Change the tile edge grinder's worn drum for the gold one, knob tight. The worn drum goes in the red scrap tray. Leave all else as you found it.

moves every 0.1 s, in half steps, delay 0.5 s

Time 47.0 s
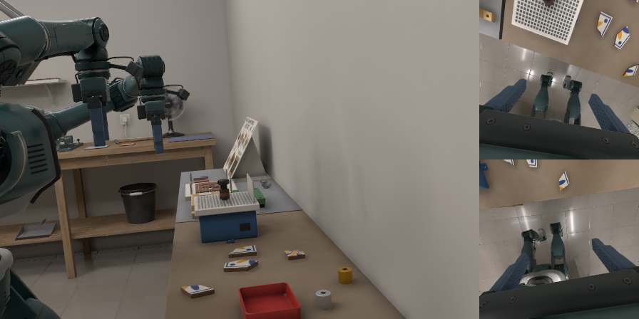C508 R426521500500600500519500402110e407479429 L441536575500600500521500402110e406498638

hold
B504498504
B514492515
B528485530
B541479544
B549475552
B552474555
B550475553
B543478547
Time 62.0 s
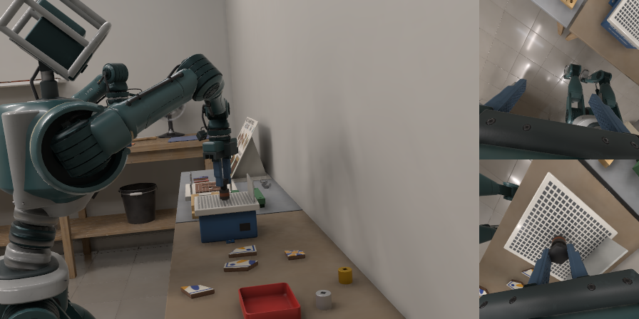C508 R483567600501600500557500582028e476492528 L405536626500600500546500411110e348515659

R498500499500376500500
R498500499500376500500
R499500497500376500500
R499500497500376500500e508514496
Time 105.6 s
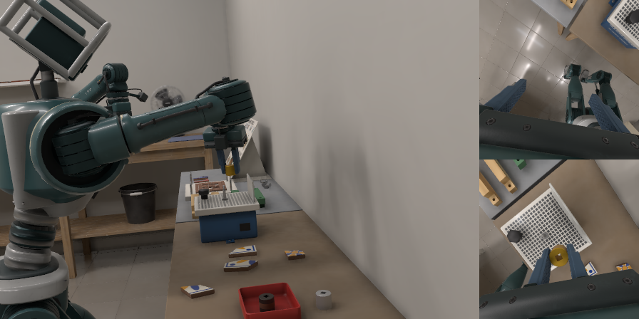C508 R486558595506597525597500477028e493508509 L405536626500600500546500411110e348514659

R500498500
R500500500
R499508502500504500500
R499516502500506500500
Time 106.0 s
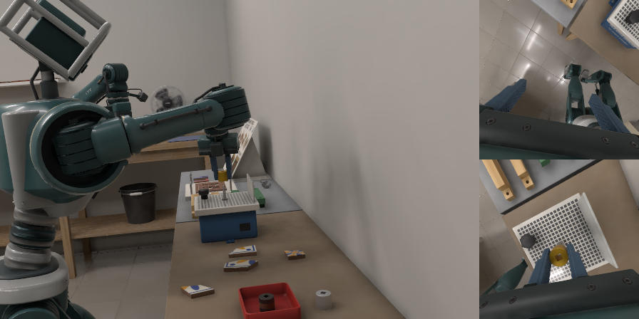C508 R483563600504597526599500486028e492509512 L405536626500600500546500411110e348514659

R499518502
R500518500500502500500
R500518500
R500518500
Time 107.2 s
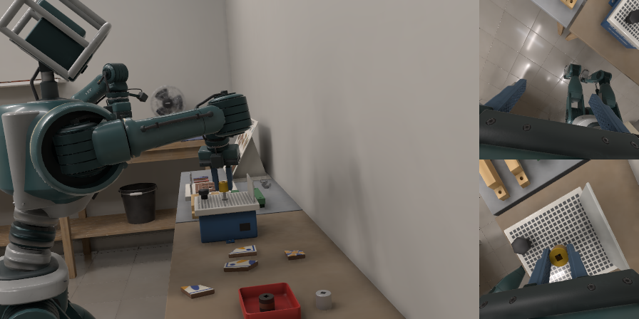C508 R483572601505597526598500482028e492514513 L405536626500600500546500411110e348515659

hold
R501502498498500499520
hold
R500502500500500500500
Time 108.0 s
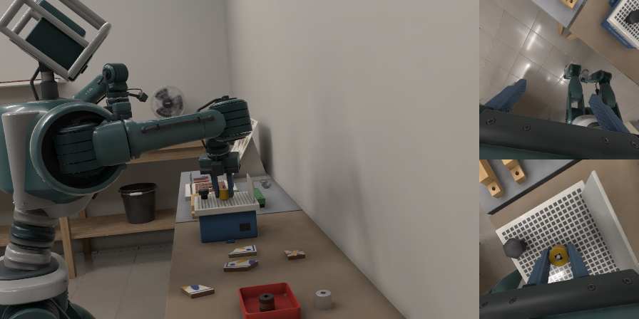C508 R483576601505597525598499482040e492516513 L405536626500600500546500411110e348515659

R499474502
R499454504
R497434508497500501500
R485436514491500501503
R463462521482500503500
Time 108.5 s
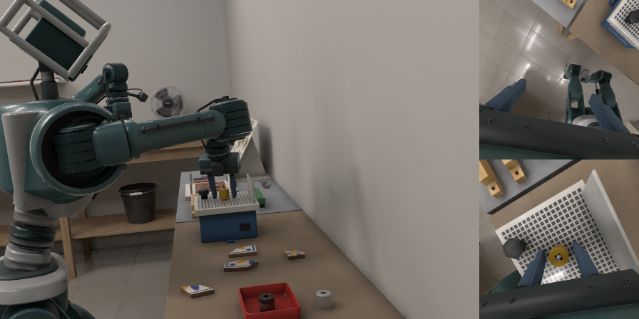C508 R483576601505597525598500482048e492516513 L405536626500600500546500411110e348515659

R445488526475500504500
R441502527473500506500
R447506525475500504500
R460506518480500502500
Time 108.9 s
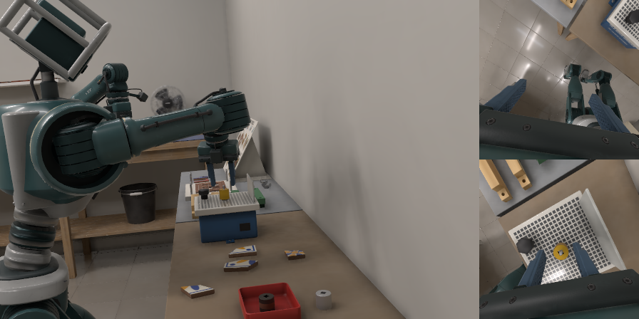C508 R481564602504597523598500482050e490510516 L405536626500600500546500411110e348514659

R477504511489500501500
R492502504496500501500
hold
hold
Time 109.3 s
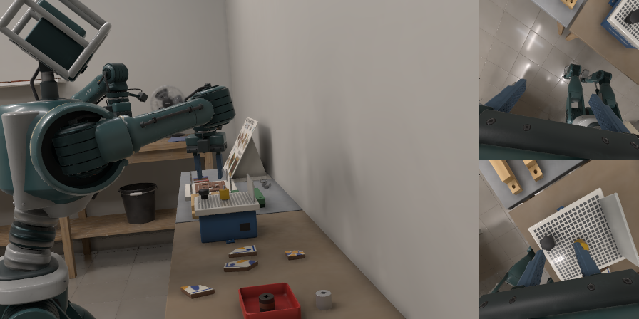C508 R470563608501600505598500482051e481509531 L405536626500600500546500411110e348514659

hold
R500504500500520500497
R500508500500544500500
R498512499500568500500
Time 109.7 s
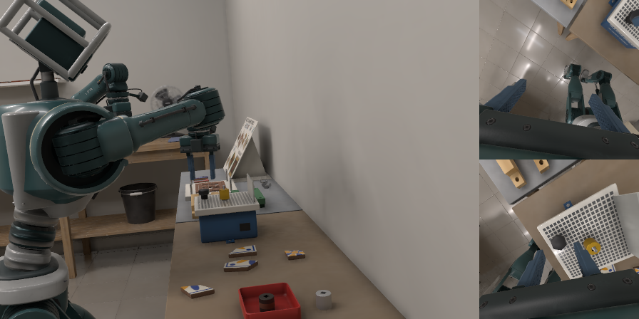C508 R467564609500600500598500482051e477509535 L405536626500600500546500411110e348514659

R498514499500584500500
R498514499500592500500
R500516500500590500500
R500524500500568500500
R498534499500542500500
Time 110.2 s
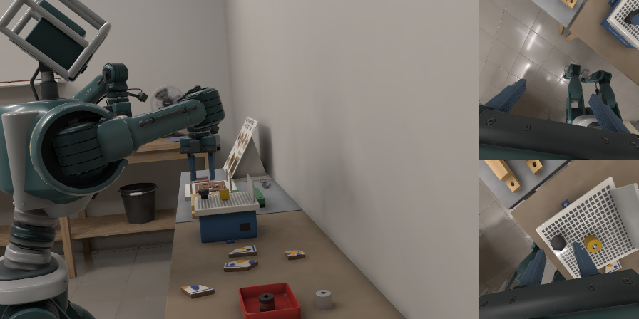C508 R467565609500600500593500462048e477509535 L405536626500600500546500411110e348515659

R498538499500520500500
R498536499
R500524500
hold
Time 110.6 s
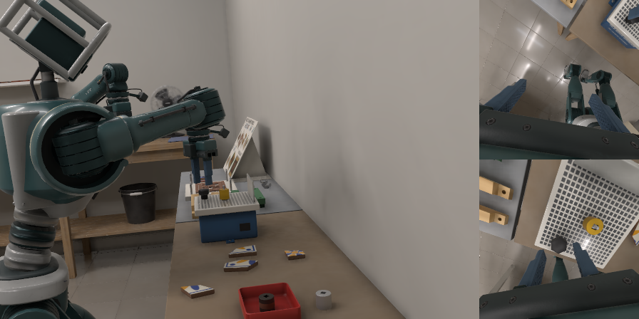C508 R467568609501600500553499415048e477510535 L405536626500600500546500411110e348515659

hold
hold
R500498500500500500460
R500500500500500500460
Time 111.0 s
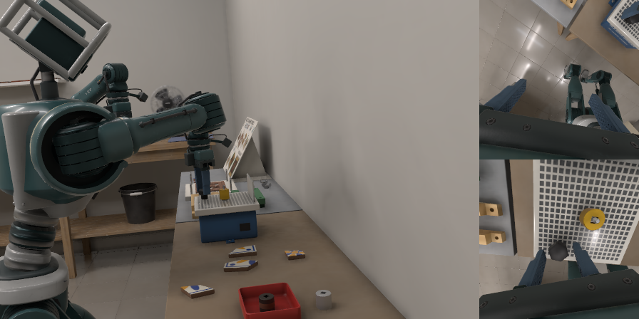C508 R467576609501600500541499409048e478513535 L405536626500600500546500411110e348515659

R500500500500500500460
R500500500500500500466
hold
hold
R500490500
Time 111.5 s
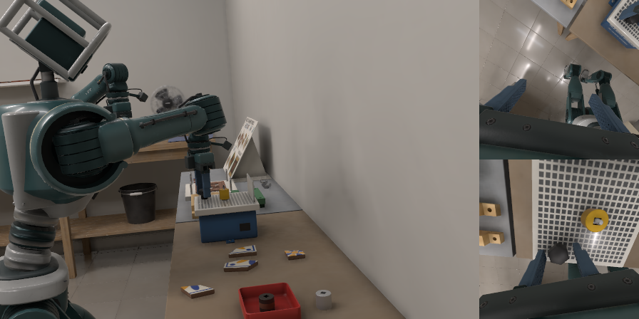C508 R467576609501600500541499409039e478513535 L405536626500600500546500411110e348515659

R500472500
R503450499500496500500
R508430496500490500500
R516434491499472502500
R528456484500450500500
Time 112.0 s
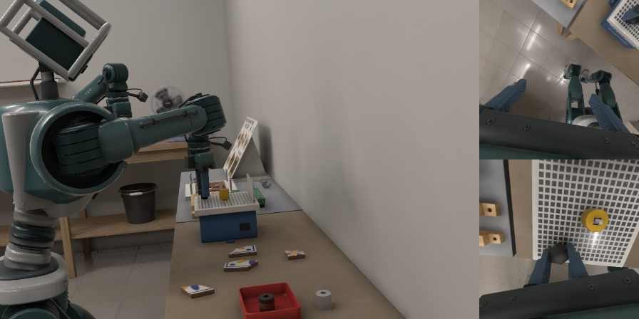C508 R467576609501600500541499409028e478513535 L405536626500600500546500411110e348515659

R539482479500432500500
R541496478500426500500e520500477
R542502476500424500500e521500475
R542502476500424500500
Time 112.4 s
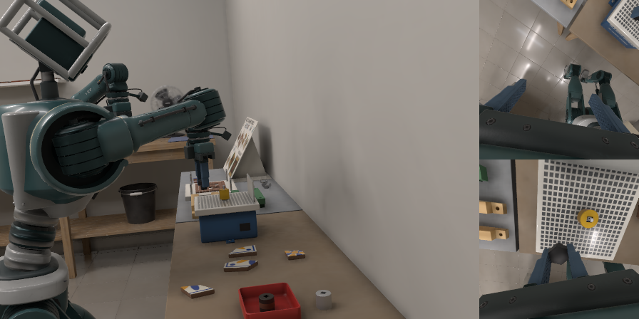C508 R468564608501600500546500411028e478507534 L405536626500600500546500411110e348514659

R536506480500432500500
R526510485500450500500
R516510491501470498500
hold
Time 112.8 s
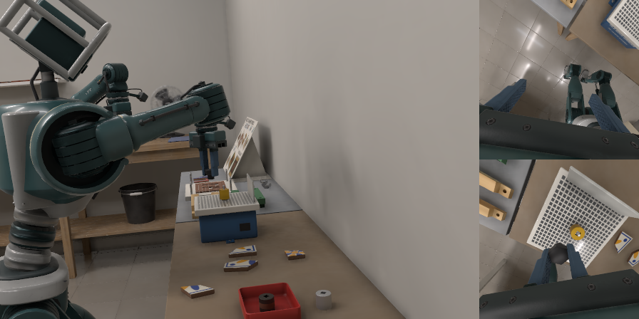C508 R475561604500600500582500443028e482507529 L405536626500600500546500411110e348514659

R503502499
hold
R500500500
R500502500500494500500
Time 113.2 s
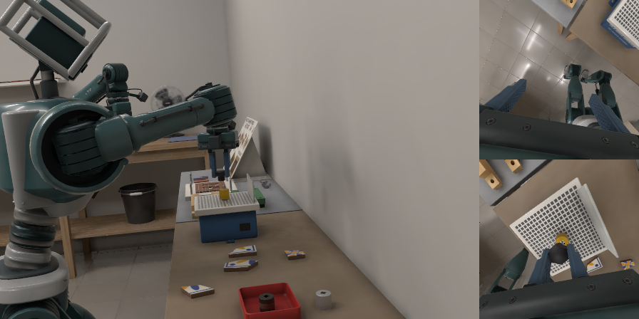C508 R482562600500600500598500482028e485509525 L405536626500600500546500411110e348514659

R499506497500486500500
R499512497500486500500
R500516500500492500500
R500516500
R500516500
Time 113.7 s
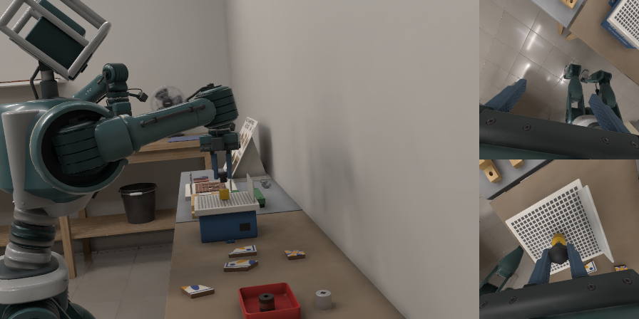C508 R483563600501600500599499485028e485509525 L405536626500600500546500411110e348514659

R500512500
hold
hold
R500504500499544502500
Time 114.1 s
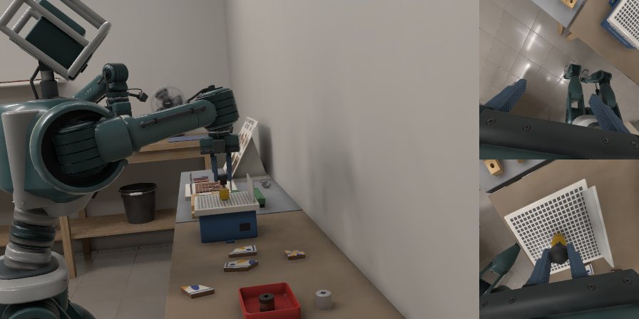C508 R482565600501600500600499493028e485510525 L405536626500600500546500411110e348514659

R500504500499588502500
R500504500499614502500
R500504500499620502500
R500504500499624502500
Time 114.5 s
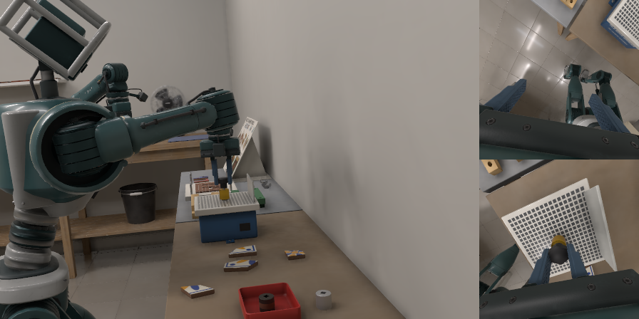C508 R482567600501600500600499493028e486511525 L405536626500600500546500411110e348514659

R502504501499626502500
R502504501499626502500e496486501
R502504501499624502500
R502504501501624503500
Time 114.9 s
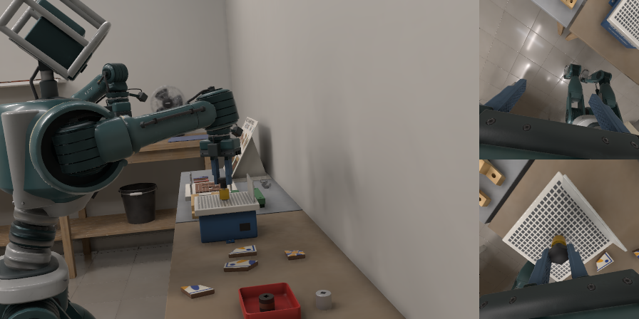C508 R482567600501600500578499437028e485510525 L405536626500600500546500411110e348514659

R502504501501626503500
R502504501501626503500
R503504499501624503500
R503504499502624501500
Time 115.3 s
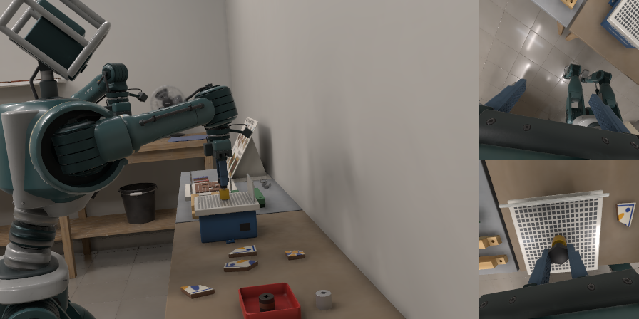C508 R482567600501600500500500400028e484507526 L405536626500600500546500411110e348514659

R503504499502624501500e496482501
R503504499502626501500
R503504499502626501500
R503504499500624500500
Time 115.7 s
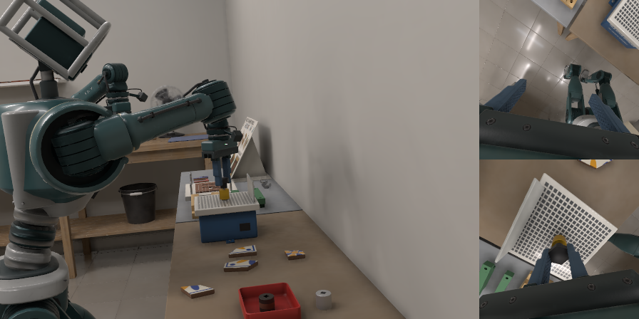C508 R482567600501600499422500437028e483505526 L405536626500600500546500411110e348514659

R503504499500624500500
R503504499500624500500
R503504499500624500500
R501504498500626500500e489476503
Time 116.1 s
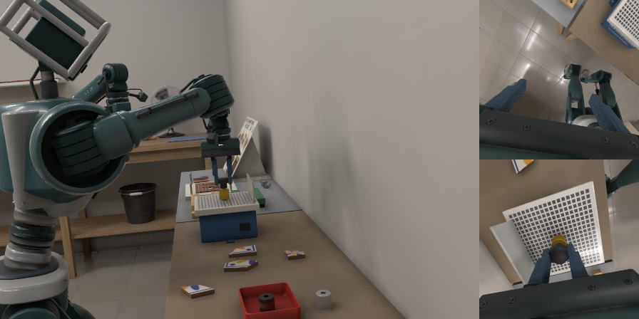C508 R483567600501600500402501520028e482502526 L405536626500600500546500411110e348514659

R501504498500626500500
R501504498500624500500
R501504498500624500500
R500504500500624500500
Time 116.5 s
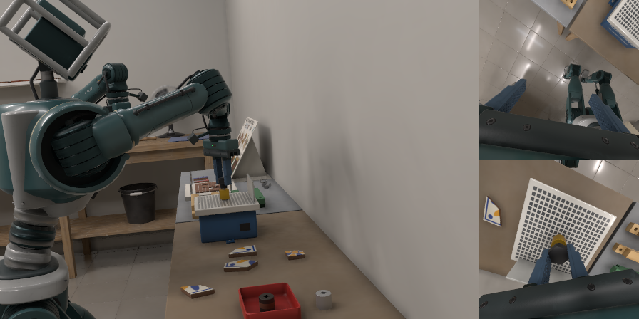C508 R483567600500600500454500589028e481499527 L405536626500600500546500411110e348514659

R500504500500622500500
R502504501500610500500
R502504501500592500500
R502504501500560500500
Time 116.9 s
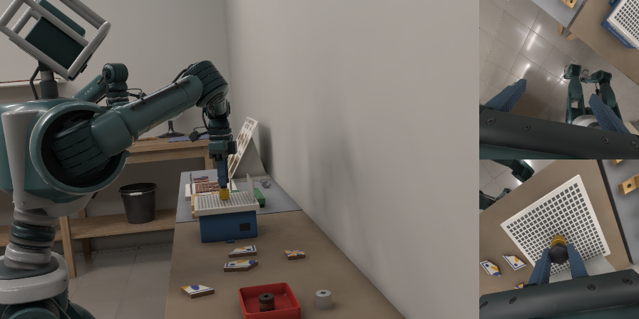C508 R483567600500600500540500592028e478494527 L405536626500600500546500411110e348514659

R502504501500532500516
R502504501500514500500
hold
hold
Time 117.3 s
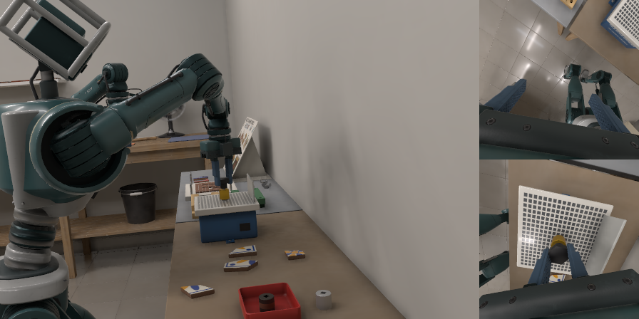C508 R483567600500600500594500533028e475490529 L405536626500600500546500411110e348514659

R500500500500492500500
R500500500500458500500
R499500502500420500500
R499498502500392500500
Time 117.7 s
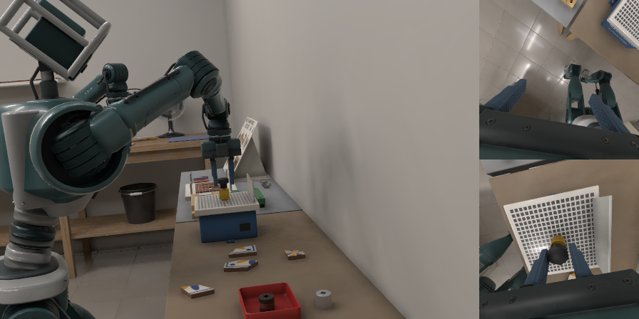C508 R483567600501600500599499512044e475490529 L405536626500600500546500411110e348514659

R500500500500380500500
R500500500500376500500
R500500500500376500500
R500500500500376500500
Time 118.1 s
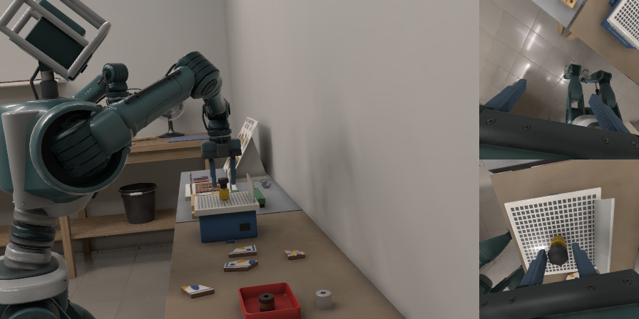C508 R483567600500600500595500531044e476492529 L405536626500600500546500411110e348514659

R500500500500376500500
R500500500502376501500e508512496
R500500500502376501500
R500500500501376498500
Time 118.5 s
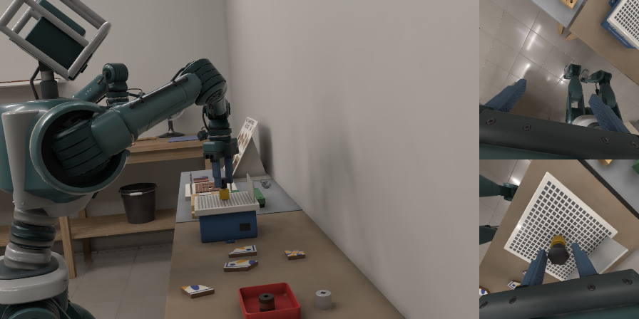C508 R483567600500600500538500592044e479496527 L405536626500600500546500411110e348514659

R498500499501376498500
R498500499500376500500
R500500500500376500500
R502500501500376500500
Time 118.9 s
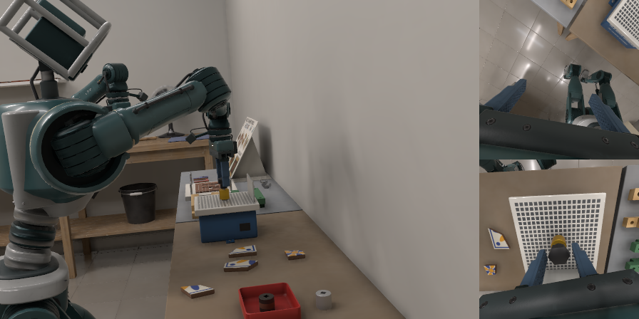C508 R483567600500600500452500588044e481499526 L405536626500600500546500411110e348514659

R500500500500376500500
R500500500500376500500
R500500500500376500500
R500500500500376500500
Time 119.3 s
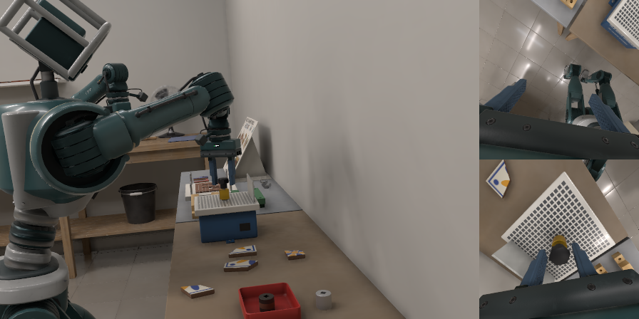C508 R482567600500600500402501517044e483503526 L405536626500600500546500411110e348514659

R500500500500376500500e503506499
R500500500500374500500
R498500499500376500500
R498500499500384500500
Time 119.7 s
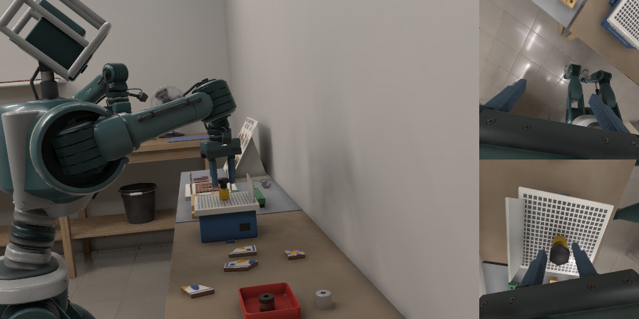C508 R483567600501600500425500434044e484507526 L405536626500600500546500411110e348514659

R500500500500398500460
R500500500500438500460
R500500500500476500460
R500500500
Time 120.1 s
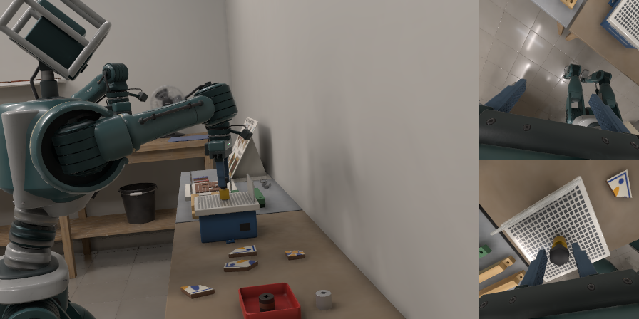C508 R483567600501600500505500400044e485508525 L405536626500600500546500411110e347514659

hold
hold
R500500500500544500500
R498500499500590500500
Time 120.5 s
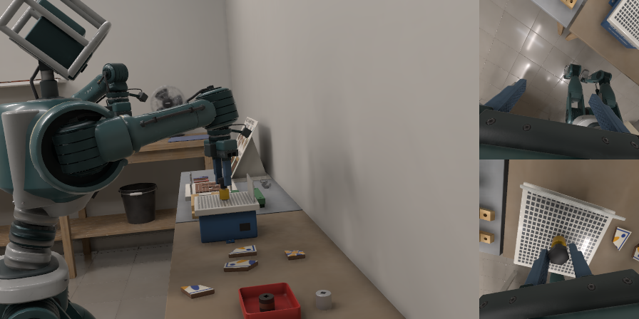C508 R482567600501600500560500420030e485510525 L405536626500600500546500411110e347514659

R498500499500614500500
R498500499500620500500e496484501
R498500499500622500500
R498500499499624502500
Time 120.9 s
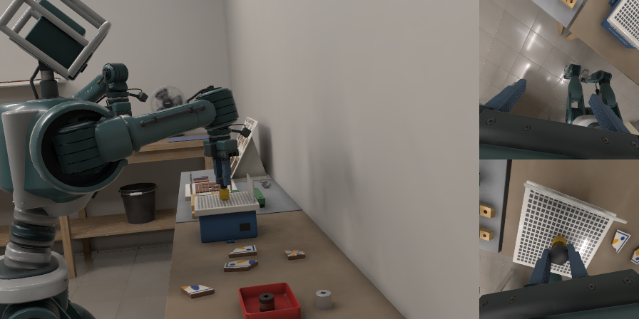C508 R482567600500600500551500414028e485510525 L405536626500600500546500411110e347514659

R500500500499624502500
R500500500500624500500
R500500500500624500500
R500500500499622502500
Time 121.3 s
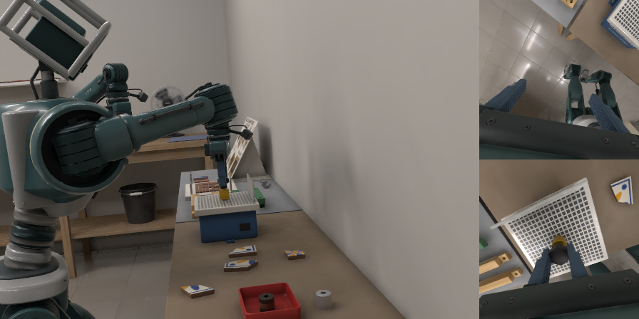C508 R482567600501600500469500405028e484507525 L405536626500600500546500411110e348514659

R500500500499622502500e493480502
R500500500500624500500
R500500500500624500500
R500500500499624502500
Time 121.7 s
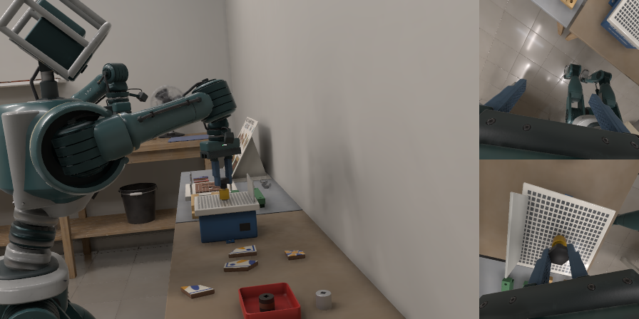C508 R482567600501600500407501464028e484505526 L405536626500600500546500411110e348514659

R500500500500624500500
R500500500500624500500
R500500500500624500500
R500500500500624500500
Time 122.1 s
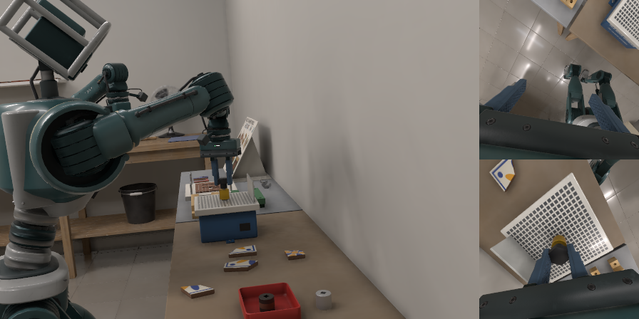C508 R482567600501600500413501550028e482501526 L405536626500600500546500411110e348514659

R500500500500622500500e486476504
R500500500500622500500
R500500500500624500500
R500500500500622500500
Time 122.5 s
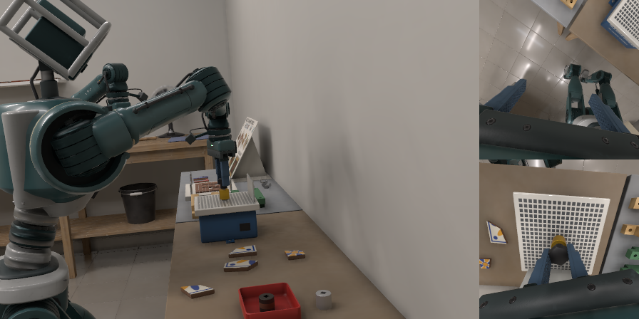C508 R482567600501600500484501599028e480498527 L405536626500600500546500411110e348514659

R500500500500608500500
R500500500500590500500
R500500500500560500500
R500500500500532500516
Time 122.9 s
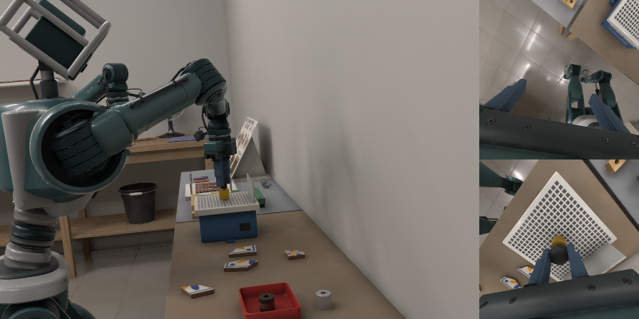C508 R482567600501600500567500575028e478493528 L405536626500600500546500411110e348514659

R500500500500512500500
hold
R500500500500500500500
R500500500500494500500
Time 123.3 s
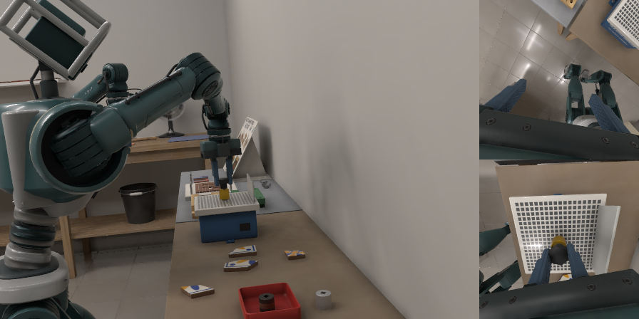C508 R482567600501600500598500519028e475490529 L405536626500600500546500411110e348514659

R500500500500458500500
R500500500500418500500
R500500500500392500500
R500500500500382500500
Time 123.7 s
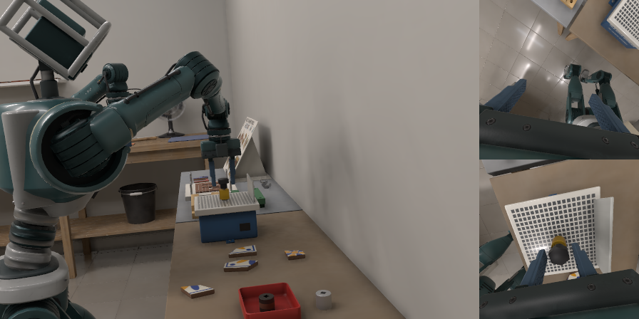C508 R482567600500600500599500514044e475490529 L405536626500600500546500411110e348514659

R500500500500376500500
R500500500502376501500
R500500500502376501500
R500500500500376500500
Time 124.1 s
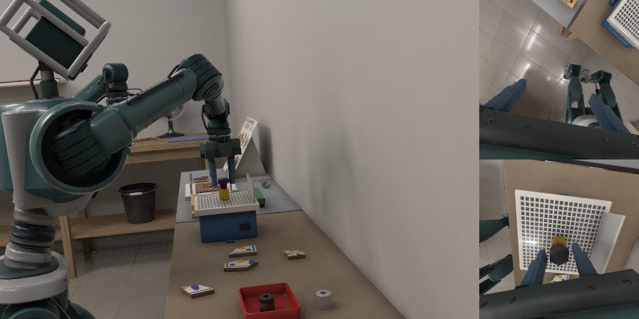C508 R482567600500600500581500559044e477493528 L405536626500600500546500411110e348514659

R500500500501376498500
R500500500501376498500
R500500500500376500500e505512497
R500500500500376500500
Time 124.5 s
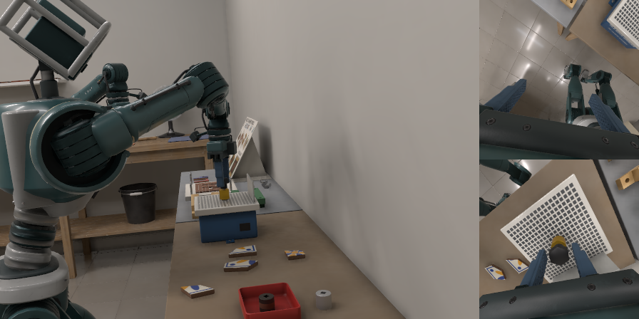C508 R482567600500600500504500600044e480497527 L405536626500600500546500411110e348514659

R500500500500376500500
R500500500500376500500
R500500500500376500500
R500500500502376501500
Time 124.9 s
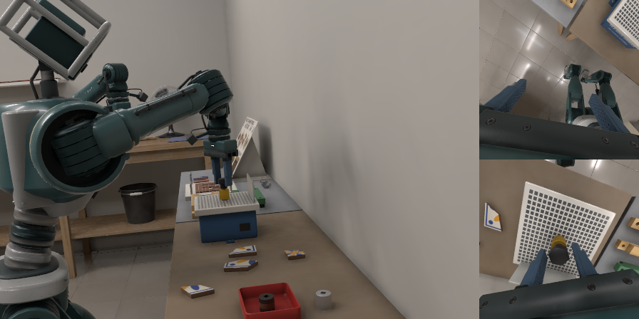C508 R482567600501600500425501566044e482501526 L405536626500600500546500411110e347514659

R500500500502374501500
R501500498500376500500
R500500500501376498500
R500500500501376498500
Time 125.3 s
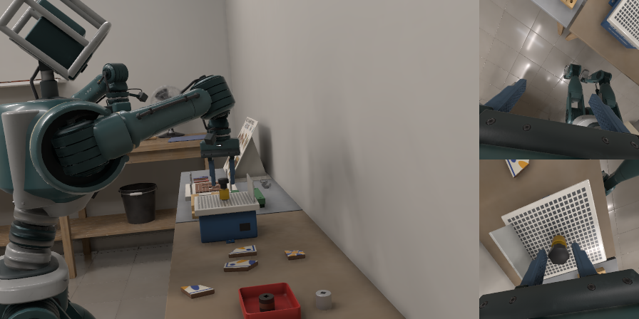C508 R482567600500600500402500482044e483504526 L405536626500600500546500411110e348514659

R500500500500376500500
R500500500500376500500e501508503
R500500500500384500500
R500500500500398500460
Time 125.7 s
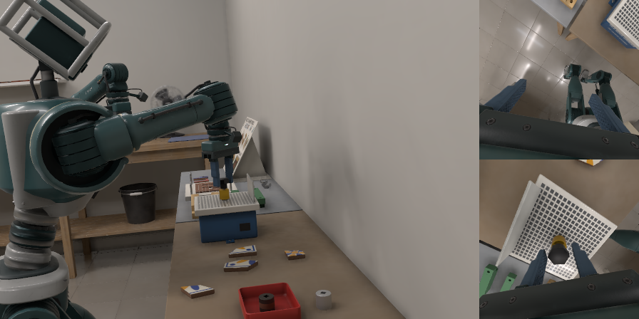C508 R482567600501600500452500412044e485507525 L405536626500600500546500411110e348514659

R500500500500436500460
R500500500500476500460
hold
hold
